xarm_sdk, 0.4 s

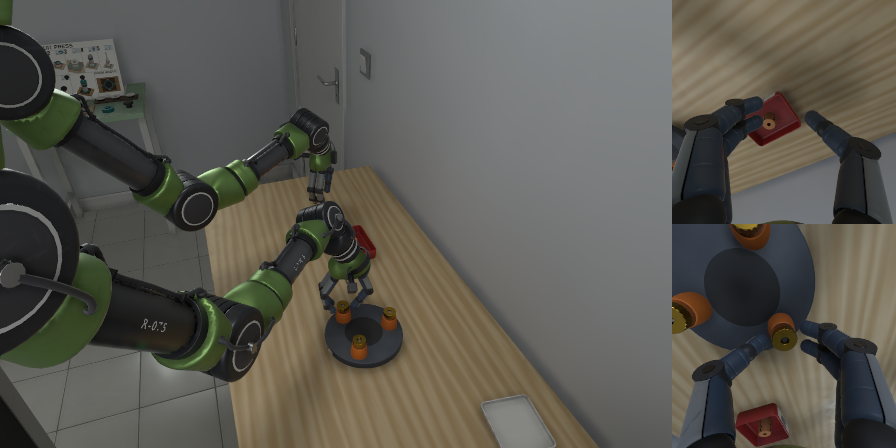R 552 124 66, -12 4 -99, -94 32 12, 35, tips 0 -26 145, 12 26 147, -12 26 147. L 664 448 149, 0 0 -100, 73 68 0, 45, tips 0 32 145, 12 -31 146, -12 -31 147. Base. Camera 204 -535 817, 37 73 -58, 89 -46 -2
right.set_servo_cartesian([551.8, 124.1, 66.4, 173.0, 0.0, -109.0])
right.set_gripper_position(235)
right.move_thumb(0.0, -26.2, 145.0)
right.move_index(11.5, 25.8, 146.8)
right.move_middle(-11.5, 25.7, 146.6)
left.set_servo_cartesian([664.0, 448.2, 149.4, 179.9, 0.1, 132.7])
left.set_gripper_position(307)
left.move_thumb(0.0, 31.8, 145.3)
left.move_index(11.5, -30.8, 146.4)
left.move_middle(-11.5, -30.9, 146.5)
base.move(0.0, 0.0, 0.0)

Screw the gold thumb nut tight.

right.set_servo_cartesian([552.3, 123.2, 65.0, 172.9, 0.0, -110.0])
right.set_gripper_position(174)
right.move_thumb(0.0, -22.7, 146.1)
right.move_index(11.5, 20.8, 146.8)
right.move_middle(-11.5, 21.2, 146.6)
left.set_gripper_position(308)
left.move_thumb(0.0, 31.0, 145.2)
left.move_index(11.5, -30.3, 146.4)
left.move_middle(-11.5, -31.1, 146.5)
base.move(-0.1, -0.1, 0.0)
